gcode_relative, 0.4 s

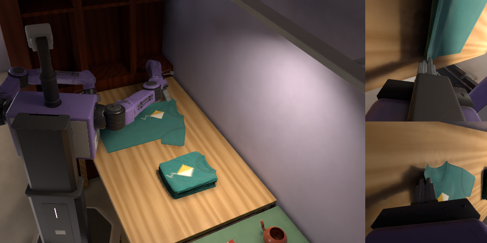R 568 -491 828, -37 -45 -81, -75 -37 55, 5. L 378 -99 828, -49 -24 -84, -75 -37 54, 4. Base. Camera -1167 -436 2119, 76 -7 -64, -2 -100 8

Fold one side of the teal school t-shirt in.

T1 G91 G1 X10.1 Y4.0 Z-10.1 A-0.8 B0.7 C0.3 S0.0
T2 G91 G1 X9.9 Y4.7 Z-10.1 A-0.3 B0.5 C-0.1 S0.0
